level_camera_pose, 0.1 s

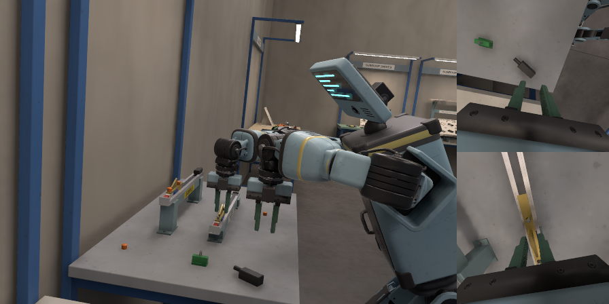R 17 414 1339, 0 100 1, 99 0 -15, 21. L 129 347 1003, 0 100 0, 99 0 -16, 30. Base. Camera 501, 2 16 99, 100 -10 0
R504604585500600501599500485021 L532587501500600500599500484030 B500500500

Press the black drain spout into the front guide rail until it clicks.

R505599585 L532589501500600500600500495059
